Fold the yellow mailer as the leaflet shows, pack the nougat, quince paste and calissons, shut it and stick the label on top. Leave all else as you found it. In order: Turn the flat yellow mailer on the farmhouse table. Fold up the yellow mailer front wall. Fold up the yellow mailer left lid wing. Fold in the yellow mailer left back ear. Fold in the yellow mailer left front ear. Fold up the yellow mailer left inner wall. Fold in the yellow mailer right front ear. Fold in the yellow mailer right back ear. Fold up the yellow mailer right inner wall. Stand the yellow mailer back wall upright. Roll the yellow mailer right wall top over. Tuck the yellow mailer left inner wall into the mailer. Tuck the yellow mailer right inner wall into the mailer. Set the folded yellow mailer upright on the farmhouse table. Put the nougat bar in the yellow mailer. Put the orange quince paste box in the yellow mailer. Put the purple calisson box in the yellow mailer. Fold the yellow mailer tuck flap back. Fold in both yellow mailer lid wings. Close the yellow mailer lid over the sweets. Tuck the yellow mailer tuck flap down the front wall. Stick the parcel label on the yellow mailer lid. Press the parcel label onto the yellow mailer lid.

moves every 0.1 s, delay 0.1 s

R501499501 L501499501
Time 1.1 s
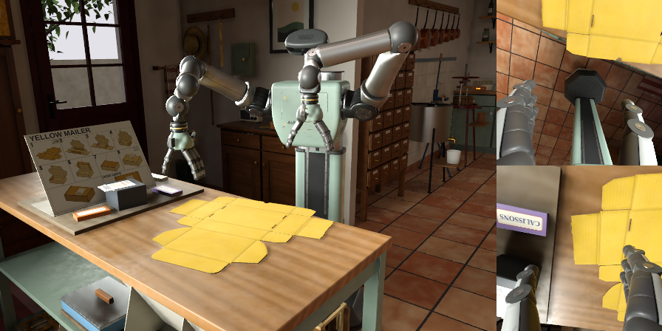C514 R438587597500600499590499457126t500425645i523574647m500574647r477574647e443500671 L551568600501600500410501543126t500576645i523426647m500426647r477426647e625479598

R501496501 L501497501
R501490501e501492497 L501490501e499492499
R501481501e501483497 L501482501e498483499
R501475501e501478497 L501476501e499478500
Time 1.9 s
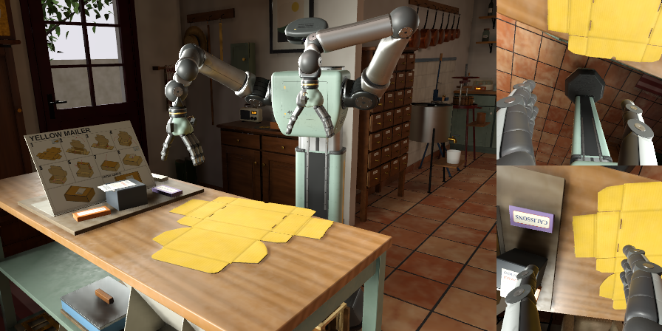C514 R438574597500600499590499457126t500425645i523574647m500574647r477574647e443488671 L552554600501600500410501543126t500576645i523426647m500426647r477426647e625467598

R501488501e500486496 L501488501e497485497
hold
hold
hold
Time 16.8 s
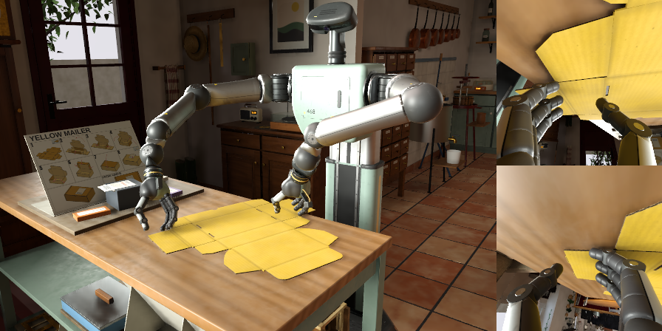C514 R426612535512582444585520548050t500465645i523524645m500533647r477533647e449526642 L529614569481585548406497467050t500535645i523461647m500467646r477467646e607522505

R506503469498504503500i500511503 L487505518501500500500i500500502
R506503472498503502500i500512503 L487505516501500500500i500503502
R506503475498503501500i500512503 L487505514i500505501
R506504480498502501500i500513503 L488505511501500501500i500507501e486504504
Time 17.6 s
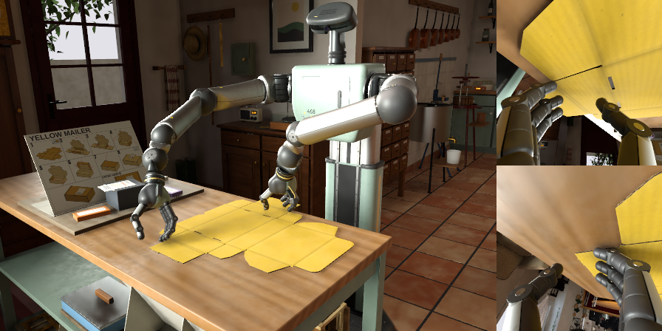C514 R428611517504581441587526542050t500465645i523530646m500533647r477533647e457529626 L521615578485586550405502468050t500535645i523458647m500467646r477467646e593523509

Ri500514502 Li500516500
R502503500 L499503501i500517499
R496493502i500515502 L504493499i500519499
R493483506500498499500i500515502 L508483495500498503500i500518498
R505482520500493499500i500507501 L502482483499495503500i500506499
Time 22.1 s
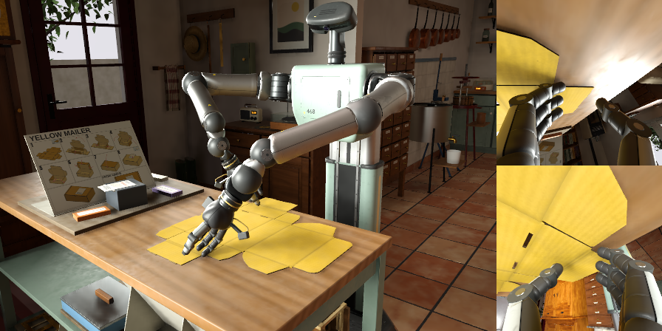C514 R502613596553585505492499600050t500465645i523536647m500533647r477533647e446515657 L463614495440580500463472411050t500535645i523471646m500467646r477467646e574531518

R482502502 L518502496501504499500i500493501
R481502501497500500500 L519502495501505499500
R479501501497500500500i500499501 L521502496501505499500i500492501
R477501500497500500500i500500501 L524503497502505499500i500492501
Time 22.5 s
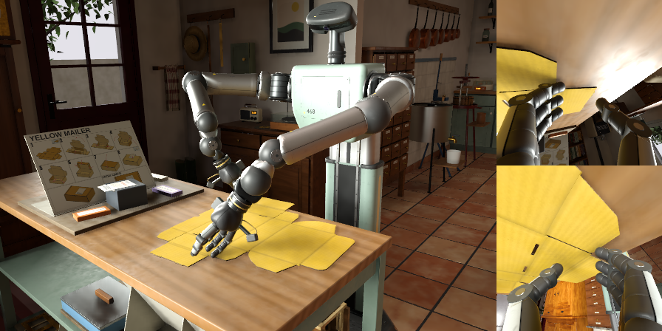C514 R494613597553585502493502600050t500465645i523532646m500533647r477533647e446514661 L469614493441580505457474413050t500535645i523470646m500467646r477467646e579530515

R476501498497499499500 L526503497502505499500i500491501e516497492
R475502497496499499500 L529503499502506499500i500490501e519494492
R475502495496500500500 L531503501502507499500e520496491
R473502493496500500500 L534503503502507498500i500489501
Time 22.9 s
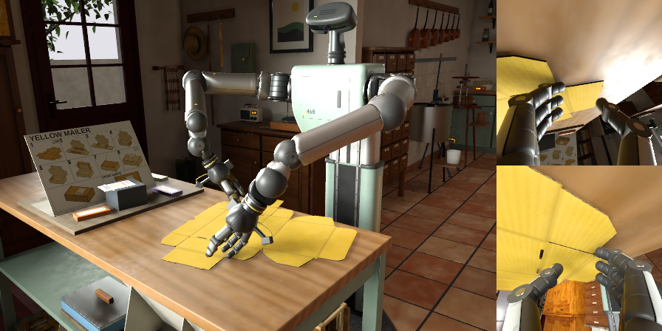C514 R484613596554584499492506599050t500465645i523533647m500533647r477533647e446513663 L480614492442581512450477416050t500535645i523470646m500467646r477467646e588528511

R474502491496499500500 L536504505502507498500i500489501
R475502489496499500500e499507495 L537504507502507498500i500488501
R476502487495500500500 L538504510503507498500
R478502486495500500500 L539504513503508498500
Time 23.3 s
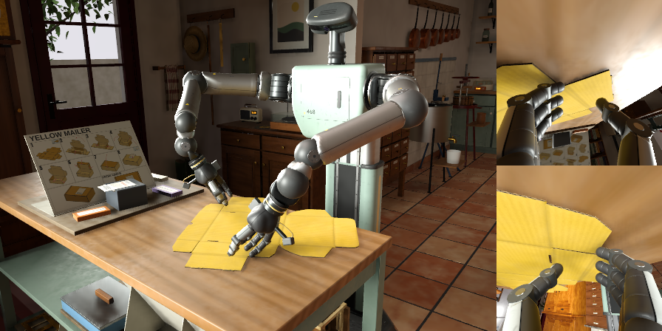C514 R473612593554584496491510599050t500465645i523534647m500533647r477533647e446514662 L495614494446582520442480421050t500535645i523469646m500467646r477467646e599526507

R480502484495499500500i500498500 L539505515502508498500i500487502
R482502481495499500500 L540505518502507497500
R484502480495500500500i500497500 L540505521502507497500
R487502479495500500500 L540505524502508498500i500487502
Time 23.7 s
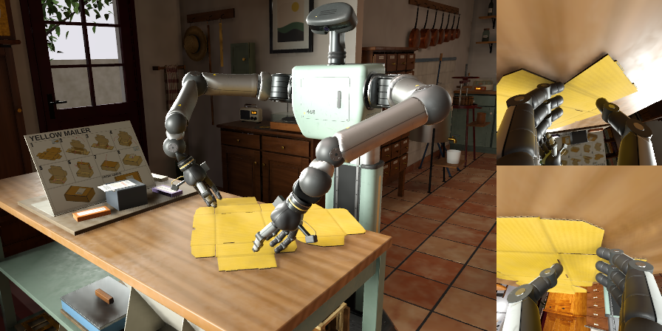C514 R464612586554584492491515598050t500465645i523535646m500533647r477533647e446514657 L512614500451583527433484428050t500535645i523469646m500467646r477467646e612523504

R490502479495499500500 L539506525502508498500
R493502478495499500500i500495501 L537506527502507497500i500486502e523495500
R496503478495500500500 L536506528502507497500
R499503478495500500500i500494500 L534507530502507498500
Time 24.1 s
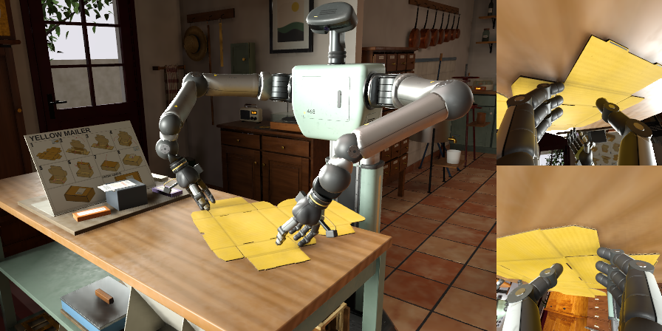C514 R459612577553584489490519598050t500465645i523535646m500533647r477533647e447515650 L528614510457584534425488435050t500535645i523468646m500467646r477467646e624521504

R501503478495499500500 L532507530502506498500i500486502
R503503479495499500500i500493500 L530507530502506498500i500485502
R505503481495500500500 L528507530502506498500i500484503
R507503482i500494501 L526507529501505498500i500483503
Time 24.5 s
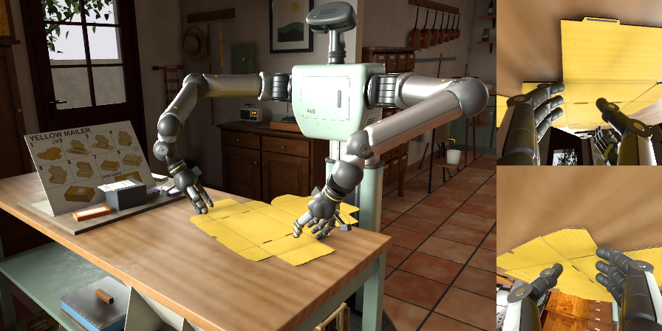C514 R459611568552584485490524597050t500465645i523534646m500533647r477533647e449516644 L541614522463584539419491443050t500535645i523469645m500467646r477467646e634519505

R508502483496500499500 L523507528501504499500
R509502485 L521507527502504499500i500482503e511502503
R510503487497499499500 L518507526502504499500e508502502
R510503488497499499500 L516507523501503500500i500482503e509502502
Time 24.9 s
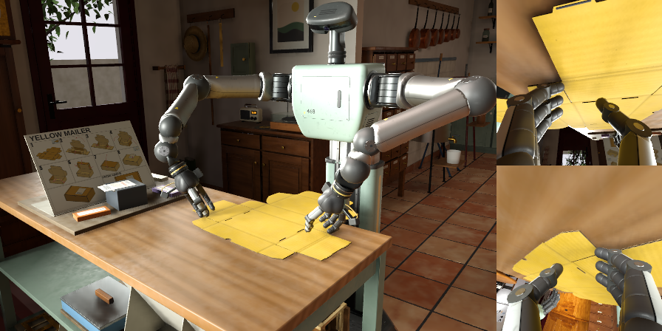C514 R461611562552584483489526596050t500465645i523532646m500533647r477533647e450517641 L550614532469585542415495448050t500535645i523469646m500467646r477467646e640519506

R509502490497500499500i500497501 L513508520501502500500i500482503
R507502493 L509508514
R505502497498500499500i500499501 L504507507501501501500
Li500482503
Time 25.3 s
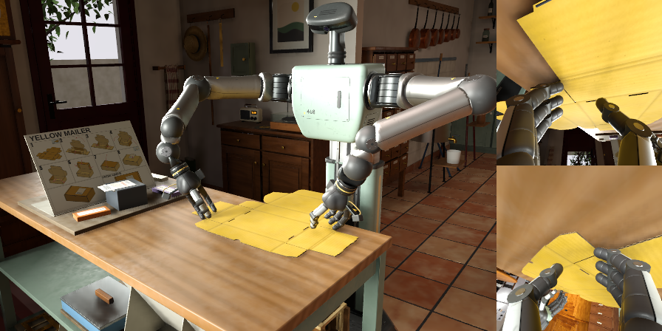C514 R462611559552584481489528595050t500465645i523531646m500533647r477533647e450518639 L554614537472586543413496450050t500535645i523468646m500467646r477467646e643518507

Ri500500502 Li500482503
R503501499 L503505505t500498500i500490502m500501500r500502500
R501494499i500501502 L507492506t500499500i500498501m500501500r500501500
R499485499 L511478507501500503500t500494499i500503500m500503500r500503500
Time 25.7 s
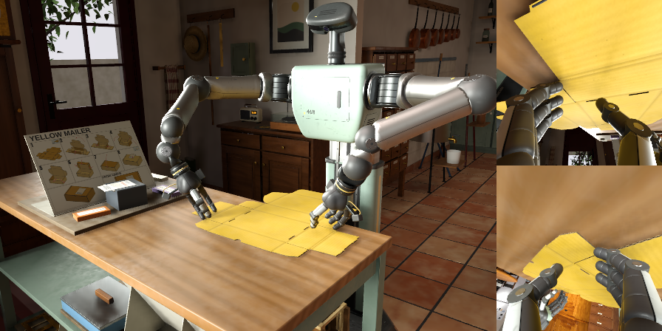C514 R463611558552583481489529595050t500465645i523531647m500533647r477533647e450518639 L555614538472586544413497451050t500535645i523465647m500468646r477468646e643518507

R497478498498499499500i500502499 L512468509501503506500t500487497i500511498m500506499r500506499
R497477496497498500500 L515468514502508509500t500480495i500514497m500510498r500510498
R499480493496496501500 L518473518504513514500t500501501i500501500m500500501r500500501
R502483489494493500500 L519479520505517518500i500498501m500497501r500497501
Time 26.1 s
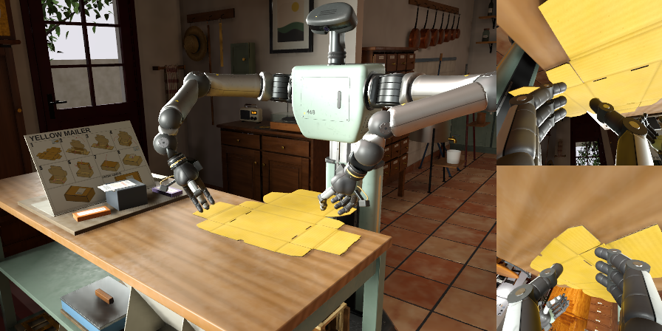C514 R461603556552583480486532594050t500465645i523532647m500533647r477533647e450514640 L561602542467581548410488458030t500522642i523474645m500475645r477475645e654516510

R504486486493491500500 L521484521504518521500
R505487484491490501500 L522490520503517522500
R506487482489489501500 L523495519501516522500
R507489482489488501500 L523499518500515523500
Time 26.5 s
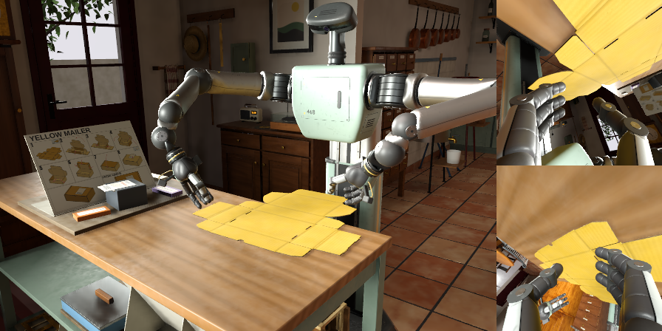C514 R463596550554581477473542587050t500465645i523533647m500533647r477533647e452511636 L570595551459566563410462481043t500531645i523471647m500470647r477470647e670520519

R508491482489487502500 L524501517498513525500
R509494483489487502500 L524502515496511525500
R508496484489488502500 L525504514495511525500
R508497485489488501500 L524507512493510525500
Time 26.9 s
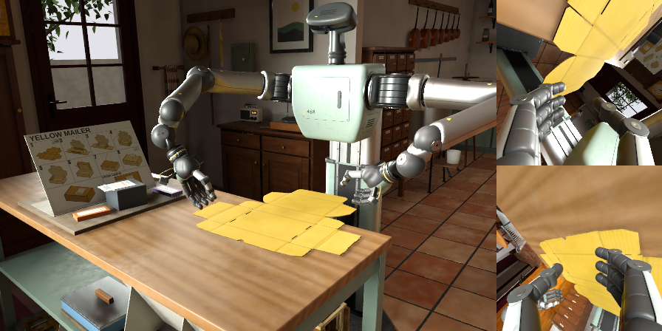C514 R466593541556579475456554571050t500465645i523533647m500533647r477533647e455510631 L581595558449551570428431498043t500531645i523471647m500470647r477470647e683525529

R508498484489488501500 L525514510491508525500
R508500485489488502500 L525521510490507524500
R509501486489487502500 L522528510491506522500e501497499
R509502486489487502500 L516534509492505518500e490498487
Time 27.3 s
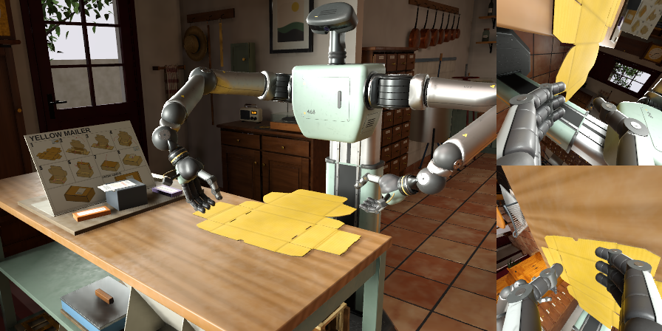C514 R470592534559576474442563552050t500465645i523533647m500533647r477533647e457510625 L591602562441538571459410515043t500531645i523471647m500470647r477470647e691526538

R509503485489488502500 L505542509494503511500
R508504487490489502500 L496544508497501505500
R504502493494493501500 L495528506
R502500499
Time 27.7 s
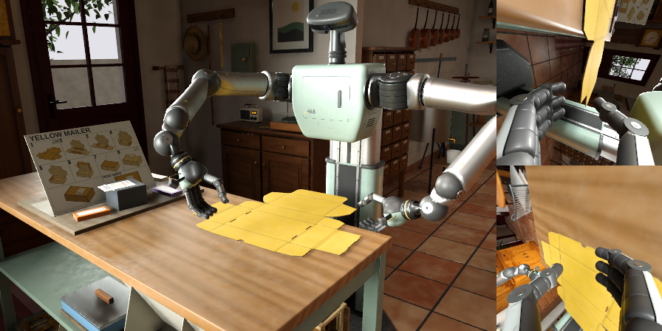C514 R473594527561575474432567531050t500465645i523533647m500533647r477533647e461512619 L593620565439533572474406521043t500531645i523471647m500470647r477470647e683528529

hold
hold
hold
hold
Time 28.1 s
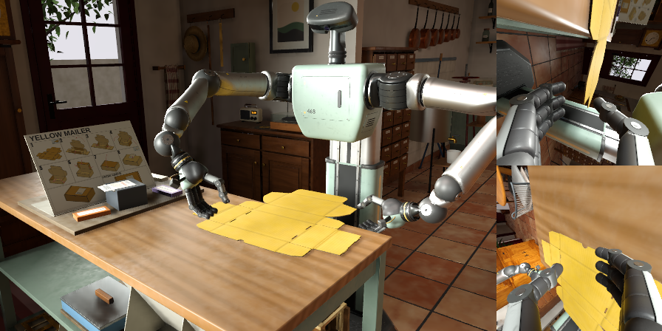C514 R474594527561574473432567530050t500465645i523533647m500533647r477533647e461512619 L593620565438533571474406521043t500531645i523471647m500470647r477470647e681529528

R499500501 L498500500
R498500502
L499499501
hold
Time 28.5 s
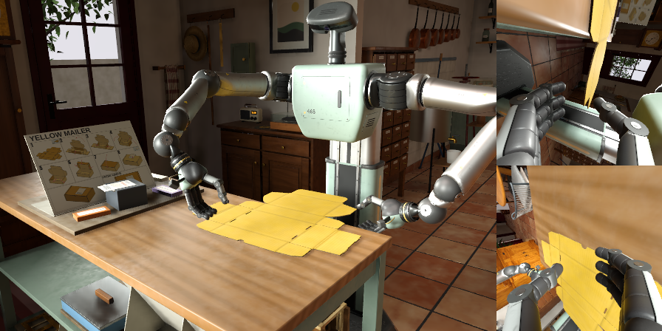C514 R473594527561574473432567530050t500465645i523533647m500533647r477533647e461513619 L592621565438534571473406521043t500531645i523471647m500470647r477470647e681529528

R500499502
hold
L497499504t500497500i500503500m500503500r500503500
L491499509t500495500i500505500m500505500r500505500
L487499513500499500500t500495500i500505500r500505500
